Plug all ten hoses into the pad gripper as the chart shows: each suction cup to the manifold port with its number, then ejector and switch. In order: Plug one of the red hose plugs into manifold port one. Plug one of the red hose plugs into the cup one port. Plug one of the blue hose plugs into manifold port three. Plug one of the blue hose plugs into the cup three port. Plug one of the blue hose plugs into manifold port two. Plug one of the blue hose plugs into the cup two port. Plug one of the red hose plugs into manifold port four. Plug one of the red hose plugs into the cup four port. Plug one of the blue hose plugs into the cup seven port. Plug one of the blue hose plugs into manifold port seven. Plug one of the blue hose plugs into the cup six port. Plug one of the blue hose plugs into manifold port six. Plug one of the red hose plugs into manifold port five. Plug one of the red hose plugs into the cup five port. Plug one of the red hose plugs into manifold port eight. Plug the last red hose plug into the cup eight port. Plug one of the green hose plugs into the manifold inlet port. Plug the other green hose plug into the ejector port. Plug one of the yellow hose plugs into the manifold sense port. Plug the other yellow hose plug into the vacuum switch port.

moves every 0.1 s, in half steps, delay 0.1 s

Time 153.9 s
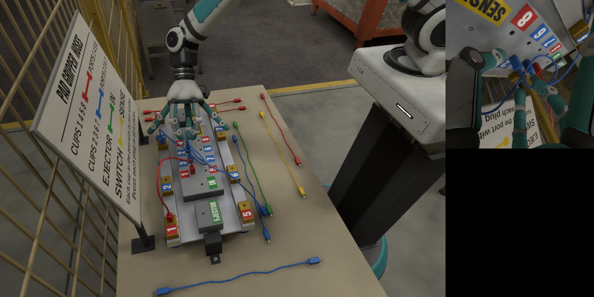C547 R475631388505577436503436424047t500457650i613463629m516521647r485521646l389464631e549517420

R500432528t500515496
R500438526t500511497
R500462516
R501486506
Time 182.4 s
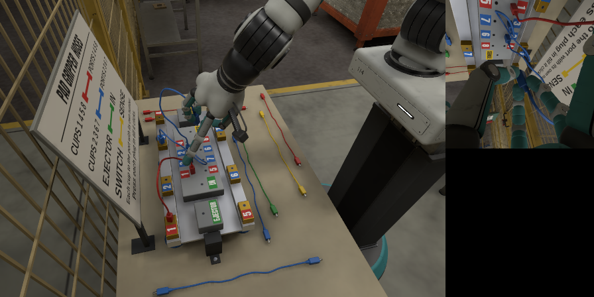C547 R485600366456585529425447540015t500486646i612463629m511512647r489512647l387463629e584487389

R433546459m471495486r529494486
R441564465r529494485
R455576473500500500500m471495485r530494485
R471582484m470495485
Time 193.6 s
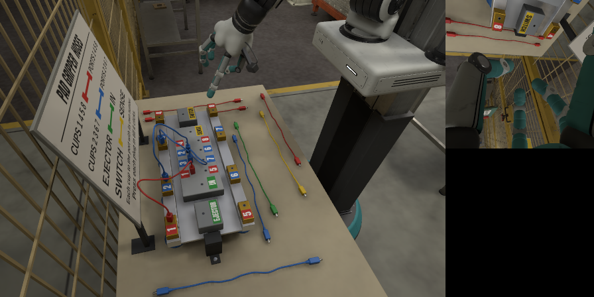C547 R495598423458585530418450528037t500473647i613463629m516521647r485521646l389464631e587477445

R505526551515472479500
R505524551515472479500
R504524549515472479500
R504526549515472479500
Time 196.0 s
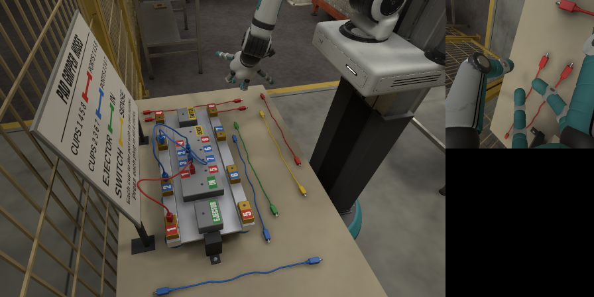C547 R517639472488580559460551424037t500473647i613463629m516521647r485521646l389464631e555492444

R537534525515472479500
R541532523515472479500
R545528521516472480500
R550524520516472480500
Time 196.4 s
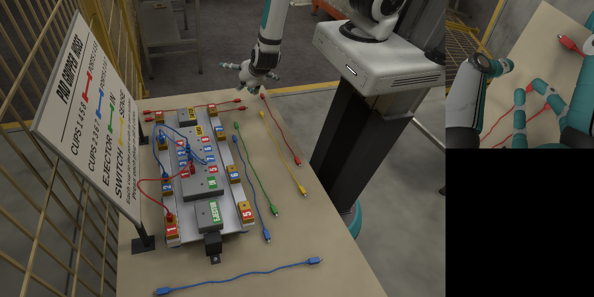C547 R525647477488575565485564424037t500473647i613463629m516521647r485521646l389464631e548499441

R555522521514474480500
R555524521511478483500
R552524519510484488500
R540522514506490492500
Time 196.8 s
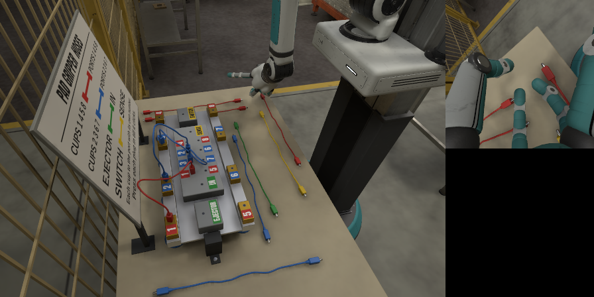C547 R536652481485570570509572431037t500473647i613463629m516521647r485521646l389464631e543506437

R526516509
R513508506
hold
R502500504
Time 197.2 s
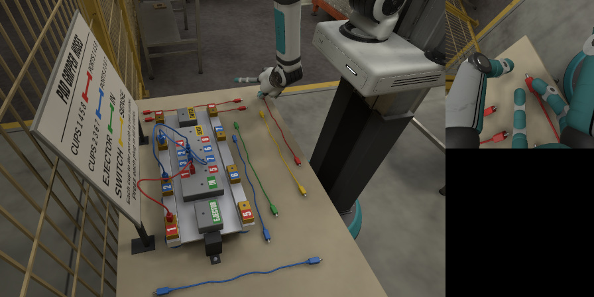C547 R542655483484568571514573433037t500473647i613463629m516521647r485521646l389464631e539512434

hold
R502502501
R501510498
R500522497503500500500
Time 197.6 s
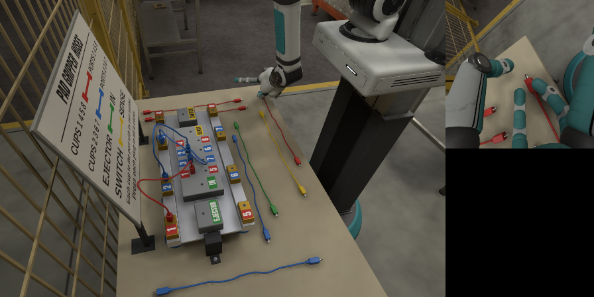C547 R542656483484568571514573433037t500473647i613463629m516521647r485521646l389464631e539512434

R501526498
R502524501
R502516501
R502510501t500502500m499499500
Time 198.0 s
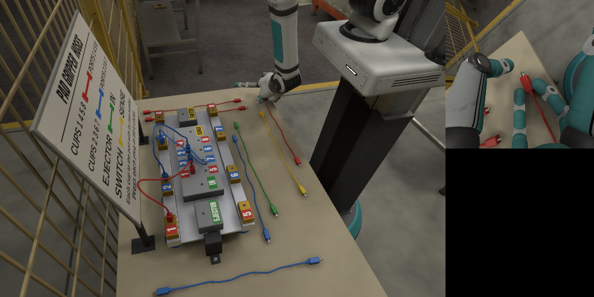C547 R541661482485567572514574434037t500473647i613463629m516521647r485521646l389464631e536518431

R502508501t500505500m497497501r502498501
R502510501t500505500m497498501
R502508501t500506500m496498501r503500502
Rt500506500m496498501r504500501
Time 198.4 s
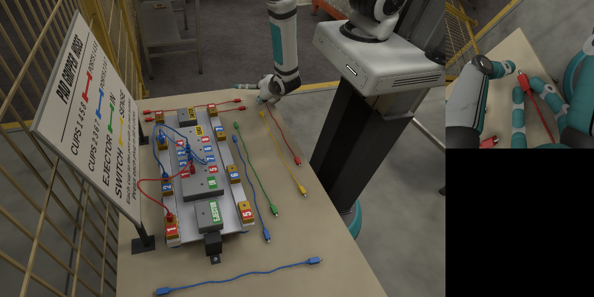C547 R542662482485568572514574434027t500477647i613463629m514515646r485515646l389464631e535520431

Rt500506500m495498501r505500501
Rt500506500m499503500r502504501
Rt500506500
Rt500506499
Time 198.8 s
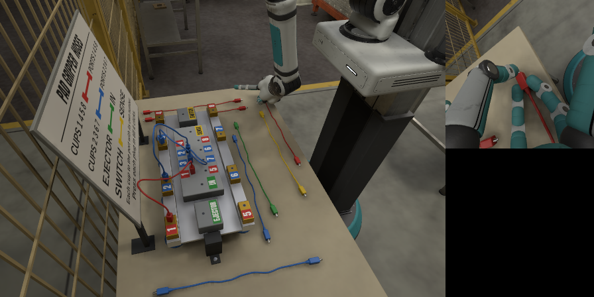C547 R542663482485568572514574434018t500484647i613463629m512512647r487513646l389464631e535520431

Rt500506499
Rt500505500
Rt500504500
Rt500504500
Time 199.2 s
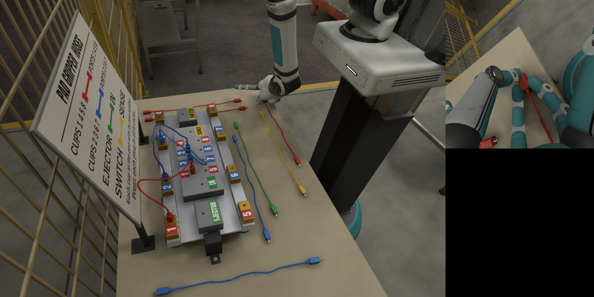C547 R542662482484568572514574434014t500492646i613463629m513513646r487513646l389464631e535520431

Rt500502498i499500501m497500499r504500499l499500499
Rt500503497i498501502m496499498r505498498
Rt500499498m496499499r505499499
Rt500494501i500501500m496499500r505499500l498499498
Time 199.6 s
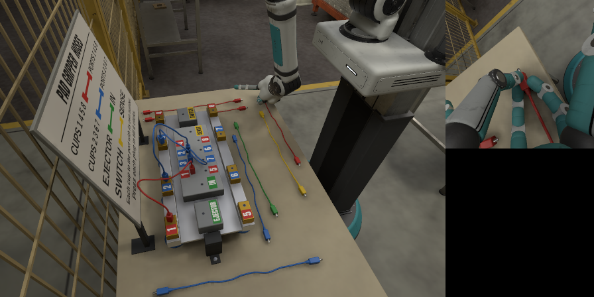C547 R542663482485568572514574434011t500496645i612463630m513512645r487512646l389464631e535520431

Rt500490502i501499499m496500501r504500501l497499497
R500498503t500492502i502499498
R500494503m495500500r505500500
R500490503m494500500r506500500
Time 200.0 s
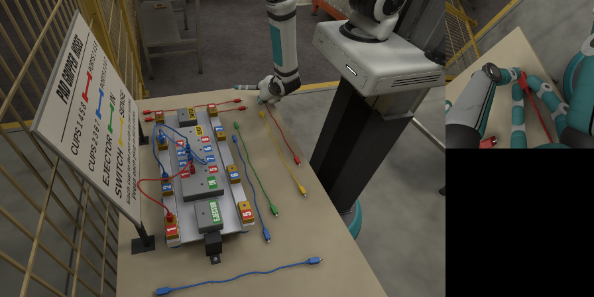C547 R542663482485568572515574434015t500487646i613463629m513512647r487512647l389464631e535520431

R503478503i501500499m493499499r507499499
R503464503m492499498r508499498
R502454501m491498497
R502452501r509498497
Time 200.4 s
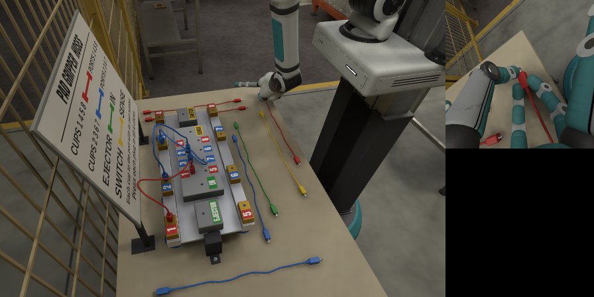C547 R542658482485567572515574434017t500486646i611464631m513513648r488513648l389464631e537515432

R500468503m490498497r510498496
Rm489498496
R500498503r511498495
Rm488498495
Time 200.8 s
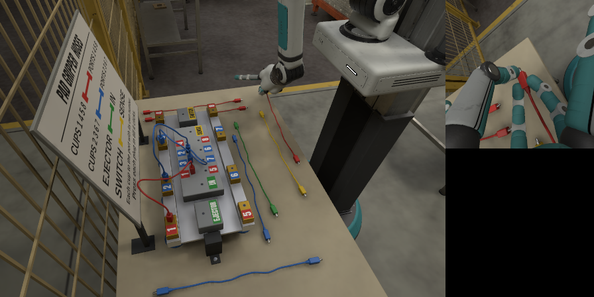C547 R542652482485568572515574434016t500486646i611464631m512513648r488512648l389464631e542508433

Rr512498495
Rm487498495r513498495
hold
R497496495m486498495r514498495
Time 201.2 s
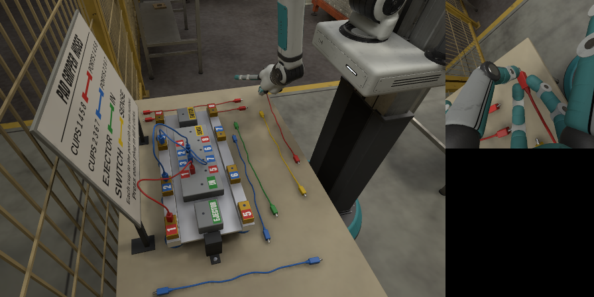C547 R542652482485567572515574434016t500486646i611464631m512512648r488512647l389464631e542508433

R491492482497500500500m485498495
R481484464491498498500r515498494
R473474447484498495500m484497494r516498494
R465468435476498491500
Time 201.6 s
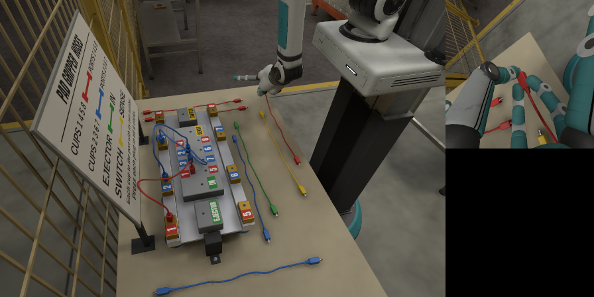C547 R539650477484569570515572432016t500486646i611464631m512512648r488512647l389464631e545505432

R460468432469498490500m483497493r517498494
R462468433465498489500m482497493
R464470437466496488500r518498494
R465472441468496489500r518497493
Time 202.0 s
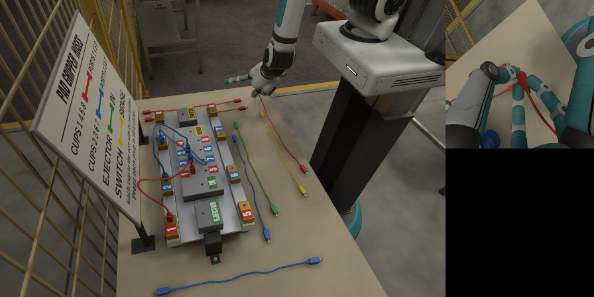C547 R531644462489583555521556420016t500486646i611464631m512512648r488512647l389464631e558492437

R466472444469496490500m481497492r519497493
R469474446471498492500m480497492
R469474449472498490500r520497492
R469476449472496490500m479497491
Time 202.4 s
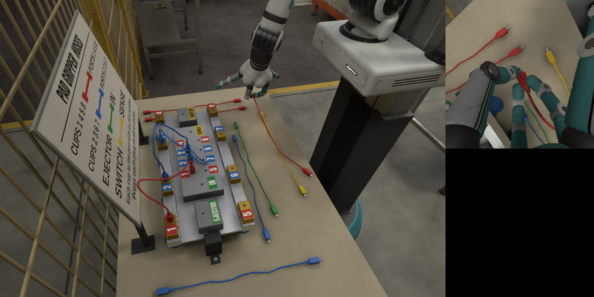C547 R524639449493594535526535410016t500486646i611464631m512512648r488512648l389464631e565486442

R470476448472496490500r521497491
R470474448471498492500
R469474444469498490500m478496490r522497490
R467472439468496489500
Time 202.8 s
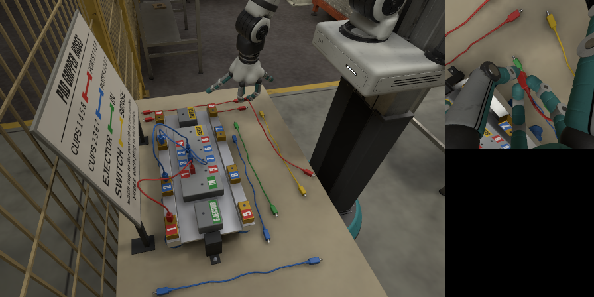C547 R517634437499599515529515406016t500486646i611464631m511512648r488512648l389464631e568484444

R464472437466496488500m477496490r523497490
R462470433463496488500
R461470430460496488500m476496489r524497490
R457470432460496488500
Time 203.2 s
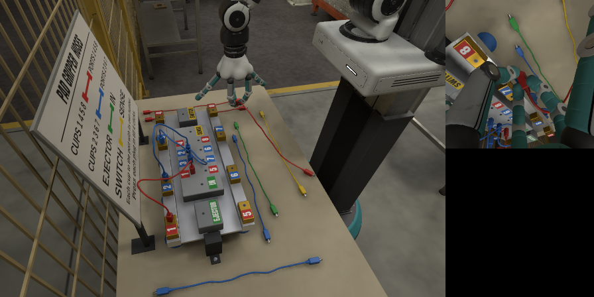C547 R509628422507599491532489406015t500486646i611464631m511512647r489512647l388464630e565485446

R454476437462496487500m475496488r525497489
R447486444462496487500
R438498455462496487500m474496488r526497489
R428510465462496487500
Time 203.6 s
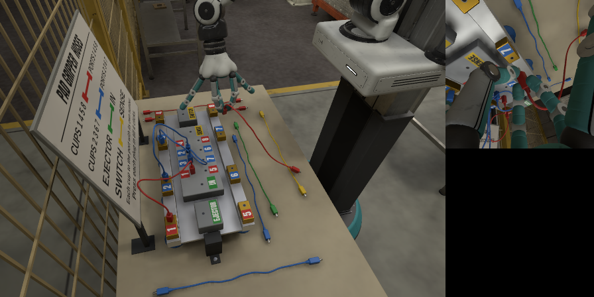C547 R498623407516592465533462414015t500486646i611464631m511512647r489512647l388464630e557491446

R422520470463496488500r527497488
R421528474471498492500m473496487
R424532477479500494500
R441536481488500496500m472496487r528496487
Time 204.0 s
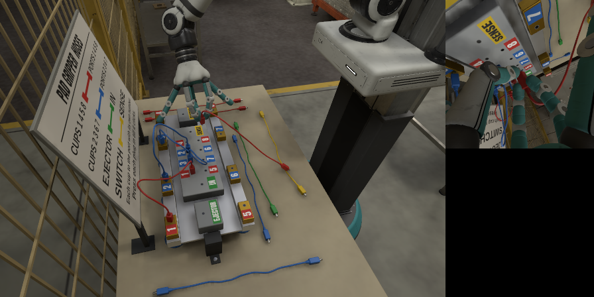C547 R482626399523579444531439427015t500486646i611464631m511512647r489512647l388464630e540506447

R459542487494500498500
R479536494m472496486r529496486
R494526501m471496486
R500514503
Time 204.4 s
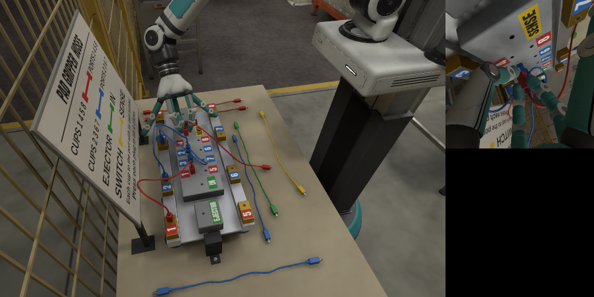C547 R472634396526575440530434431015t500486646i611464631m511512647r489512647l388464630e531519446

Rm470496485r530495485
hold
R503498503r531495485
Ri502499498m469495484
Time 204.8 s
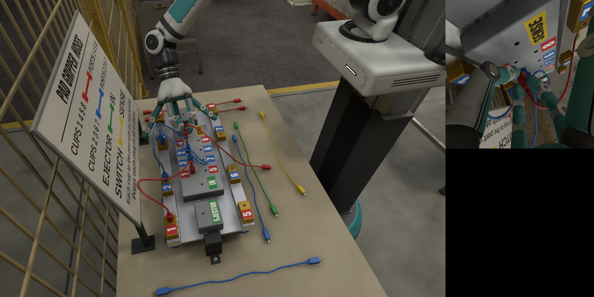C547 R471636396525576439530434431015t500486646i611464631m511512647r489512647l388464630e531520446

R503502503r531495484
R503508503498500499500r532495484
R503510500m468495483r532495483
R502508501
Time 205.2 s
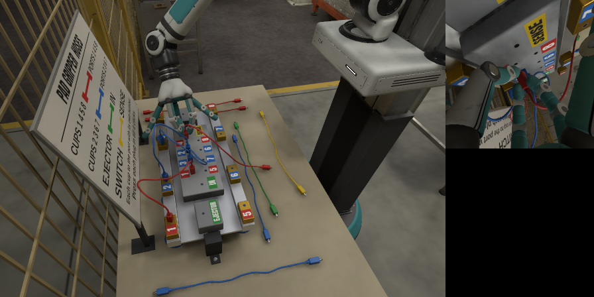C547 R472637396525575439530434431015t500486646i613463629m511512647r489512647l388464630e530521446

R502508501m467495483r533495483
R503510503
R503510503r534495482
R503510503m466495482
